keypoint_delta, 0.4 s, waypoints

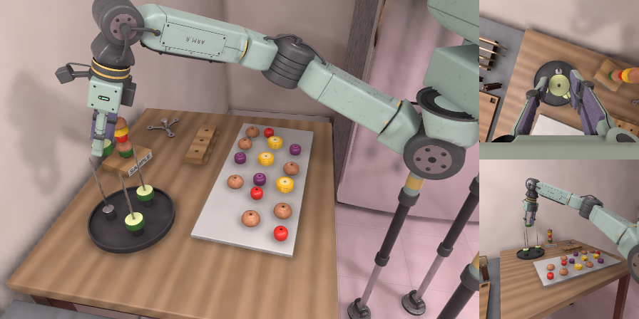R -287 387 558, -36 93 -5, -13 1 99, 38. Base. Camera 613, -1 62 78, 100 2 0

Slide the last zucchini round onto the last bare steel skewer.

R469503496499500503496499494
